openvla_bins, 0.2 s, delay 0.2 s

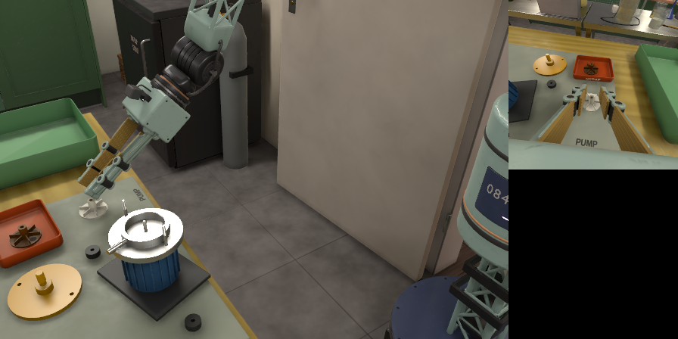R -340 26 996, -65 76 1, -54 -47 69, 34. Camera 671, 0 -82 -57

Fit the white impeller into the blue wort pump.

126 138 134 128 128 128 49
